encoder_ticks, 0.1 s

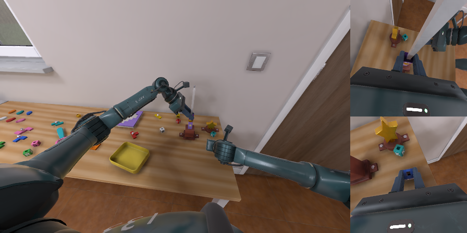R joints 66 28 -93 103 -161 75 86, 542 -73 18, 72 -1 -69, 1 -100 2, 23. L joints 64 29 -51 75 -87 75 -47, 580 74 146, 11 -70 -71, -99 -15 0, 23. Torso joints 295. Base. Head 16 38. Camera 112 24 497, 76 22 -61, 28 -96 0
2800,2365,991,3217,216,2903,3031,23,2777,2378,1463,2898,1058,2903,1513,23,295,0,0,2048,2230,2476

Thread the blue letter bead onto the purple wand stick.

2800,2365,991,3217,216,2903,3031,21,2777,2377,1461,2898,1056,2904,1515,38,295,0,0,2048,2230,2476
